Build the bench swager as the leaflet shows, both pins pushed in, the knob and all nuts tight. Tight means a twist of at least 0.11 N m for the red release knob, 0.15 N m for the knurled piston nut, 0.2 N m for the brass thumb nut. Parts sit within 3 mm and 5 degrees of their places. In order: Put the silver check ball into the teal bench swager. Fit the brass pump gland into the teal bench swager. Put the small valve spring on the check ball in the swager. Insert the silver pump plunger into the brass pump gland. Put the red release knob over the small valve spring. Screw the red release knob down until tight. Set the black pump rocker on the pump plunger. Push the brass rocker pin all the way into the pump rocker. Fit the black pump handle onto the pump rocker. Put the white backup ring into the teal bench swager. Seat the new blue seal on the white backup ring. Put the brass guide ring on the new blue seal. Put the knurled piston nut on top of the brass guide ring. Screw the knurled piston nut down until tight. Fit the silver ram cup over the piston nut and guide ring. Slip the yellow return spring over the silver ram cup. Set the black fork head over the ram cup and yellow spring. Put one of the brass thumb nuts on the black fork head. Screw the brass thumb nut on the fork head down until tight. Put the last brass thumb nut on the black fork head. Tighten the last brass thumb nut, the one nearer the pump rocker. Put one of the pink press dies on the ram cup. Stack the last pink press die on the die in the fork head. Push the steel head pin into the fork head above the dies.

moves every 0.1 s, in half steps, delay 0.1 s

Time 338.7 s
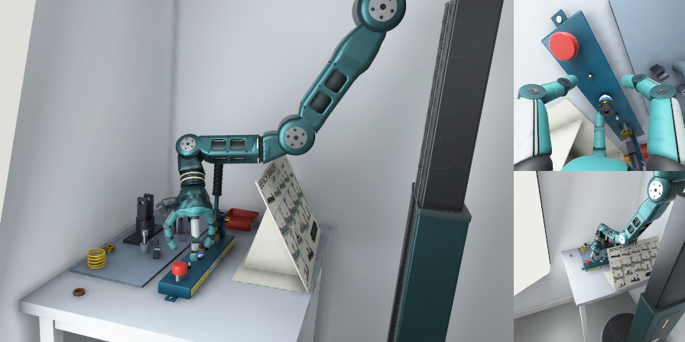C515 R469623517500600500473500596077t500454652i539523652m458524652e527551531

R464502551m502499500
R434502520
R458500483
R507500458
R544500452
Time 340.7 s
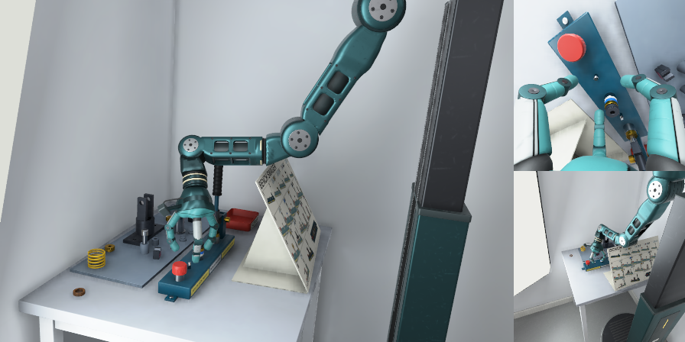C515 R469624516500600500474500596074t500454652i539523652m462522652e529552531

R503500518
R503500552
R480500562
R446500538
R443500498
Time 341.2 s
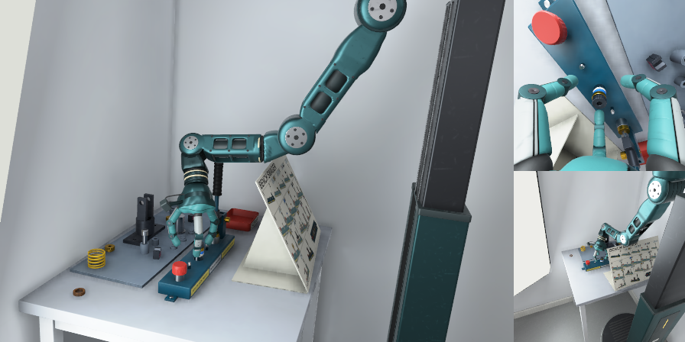C515 R467624525500600500474500596074t500454652i539523652m461523652e528551534

R484500466
R528500452
R551498454
R553500478m507496500
R526498532m510494499
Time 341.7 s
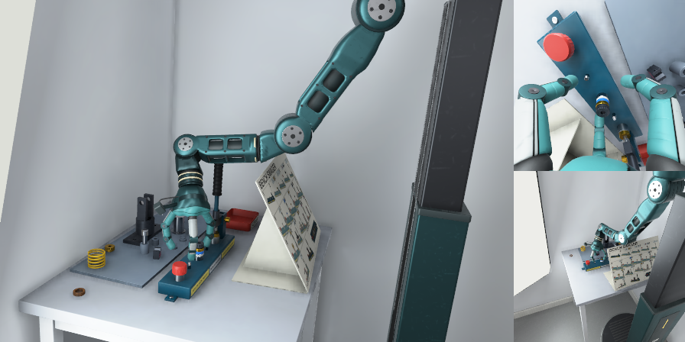C515 R468624518500600500473500596078t500454652i539523652m456526653e525550532

R488500557m504498500
R444502538m501500500
R441502500
R482500467
R530500452
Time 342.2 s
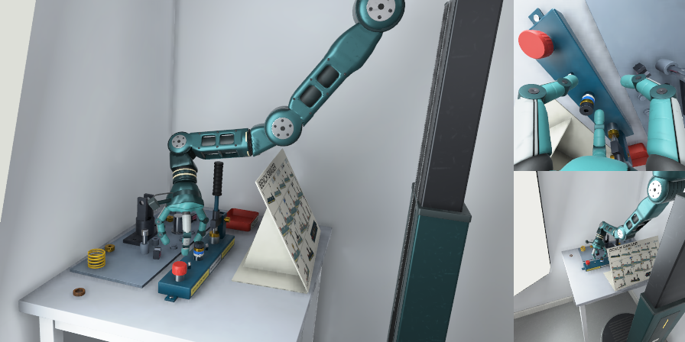C515 R461624524501600499474501596074t500454652i539523652m461522652e520546534

R553498454
R557500478
R526498532m510494499
R485500555m503498500
R443502536
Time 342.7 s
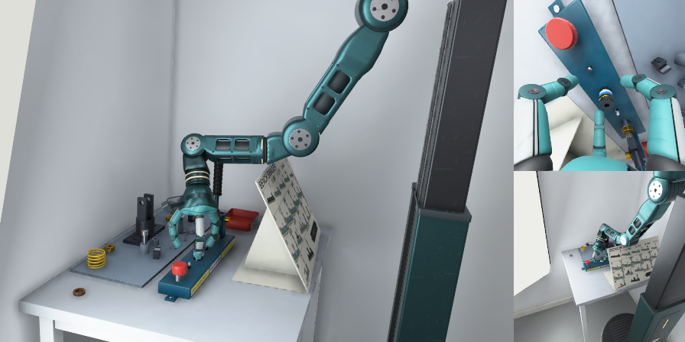C515 R470623522500600500473500596074t500454652i539523652m461522652e529552532

R441502500
R484500468m499500500
R528500452
R551498455
R555500478m507496499
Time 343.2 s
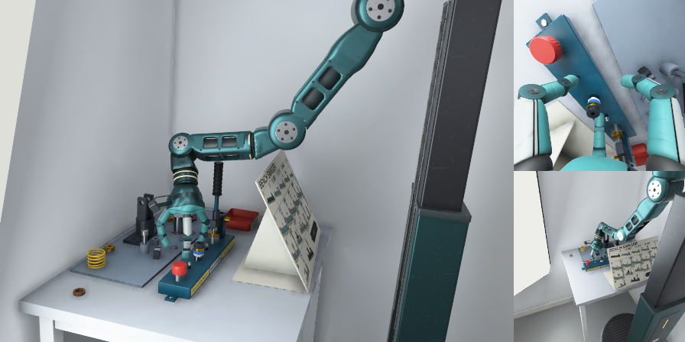C515 R464624520500600500473500596081t500454652i539523652m452528653e522548533

R528498532m510494499
R487500555m504498500
R445502534m501500500
R445502498
R484500468
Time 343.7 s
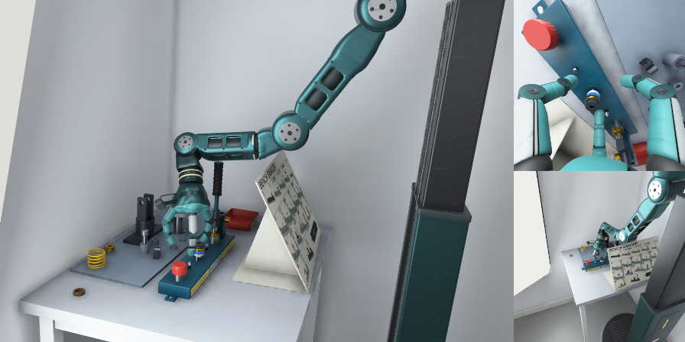C515 R463624525500600500474500596074t500454652i539523652m462522652e524549534

R527500455
R551498455
R551498479
R528498532m510494499
R487502555m503498500
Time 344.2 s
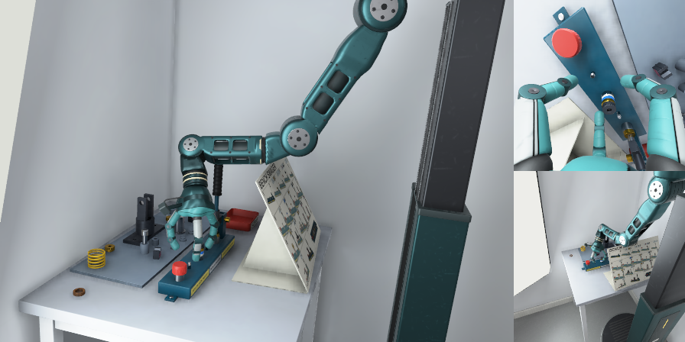C515 R470623518500600500473500596075t500454652i539523652m460523652e528551531

R445504536
R443500498m499501500
R484498468
R527500455
R551500455
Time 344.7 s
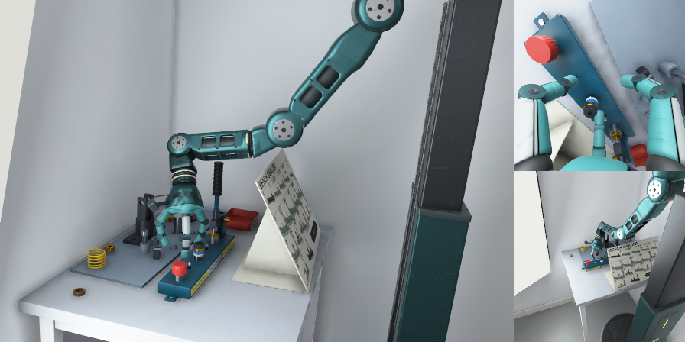C515 R462624522500600500474500596077t500454652i539523652m457525652e520547533

R550498461m508495500
R525498479m510494500
Rm503498500
hold
R498502502
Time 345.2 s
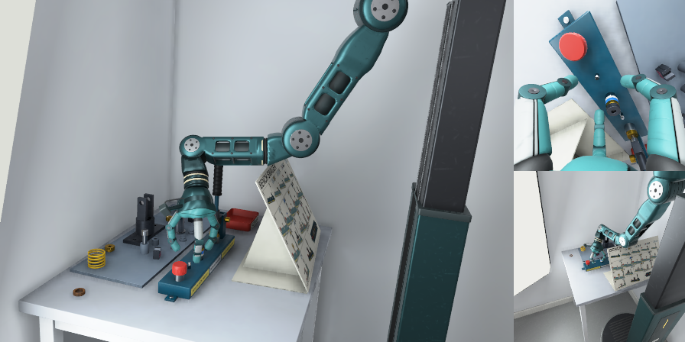C515 R470624516500600500473500596074t500454652i539523652m462522652e529552531

hold
R503498506
R504500534
R499500561
R468500548
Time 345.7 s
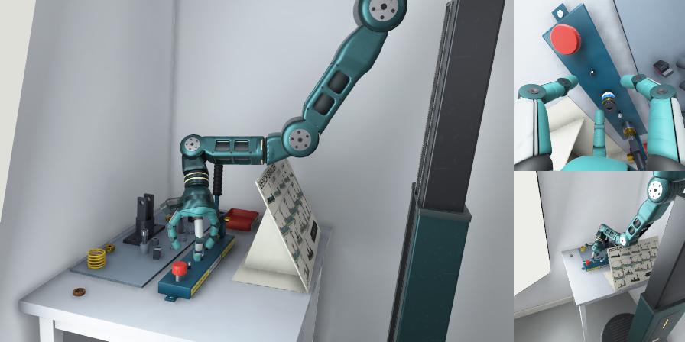C515 R470624520500600500474500596074t500454652i539523652m461522652e529552532

R441500512
R462500478
R505500459
R537500457
R552500462
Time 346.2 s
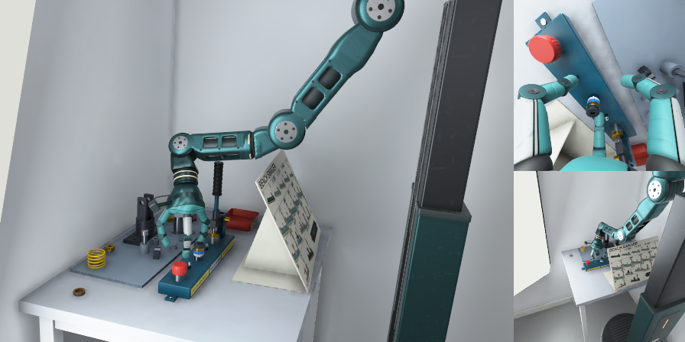C515 R463624521500600500473500596081t500454652i539523652m453527653e522548533

R538500506m510494499
R513500549
R468502546m501499500
R440502515
R460500483
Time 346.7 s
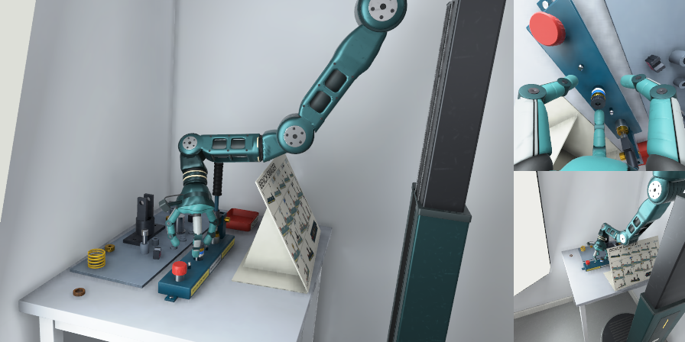C515 R466624524500600500474500596074t500454652i539523652m461522652e527550534

R505500460
R539500455
R552498462
R540498505m511494499
R513500549m506496500
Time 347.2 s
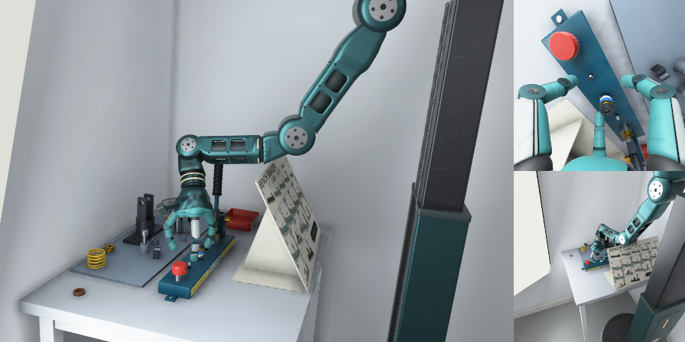C515 R469624517500600500473500596076t500454652i539523652m458524652e527551531

R468502546m502499500
R440502517m499500500
R460500483
R505500460
R539500455
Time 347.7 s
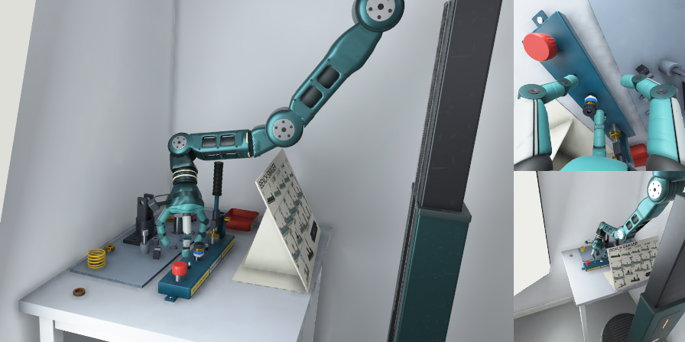C515 R462624522500600500474500596075t500454652i539523652m460523652e520547534

R554500462
R541498503m510494500
R513500549
R468502548m502499500
R438502517
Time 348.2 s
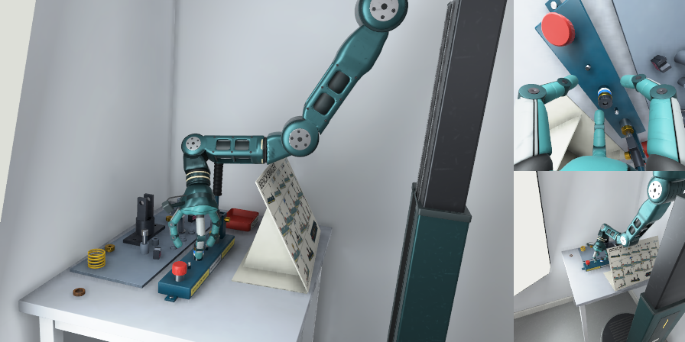C515 R470624523500600500474500596074t500454652i539523652m461522652e529552533

R458498481m499500500
R505498460
R538496453
R552494458
R528492499m511494499
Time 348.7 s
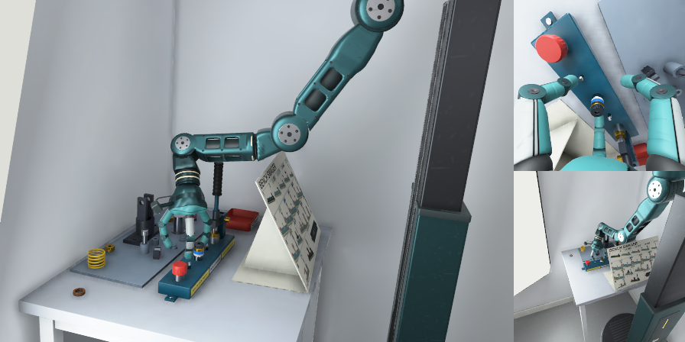C515 R466624519501600500473500596081t500454652i539523652m452528653e524549532

R494492548m509495499
R483498552m503498500
Rm500500501
hold
Rm499501500
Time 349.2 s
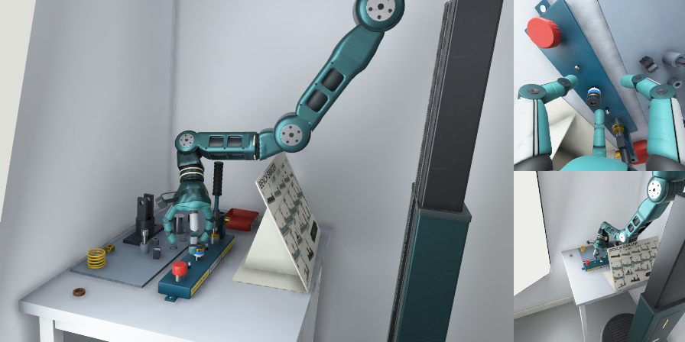C515 R466623525500600499474501596074t500454652i539523652m462522653e525549534

hold
hold
hold
R498500500
hold
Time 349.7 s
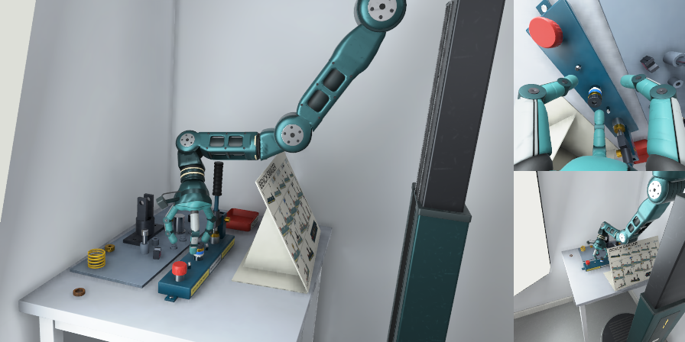C515 R466622525500600500474500596074t500454652i539523652m461523652e525550534

hold
hold
R504504501500490500500t500505495i495497495m505497494
R509508503500478500500t500509490i490494487m509495487
R511510506500464500500t500507493i495497493m504497493
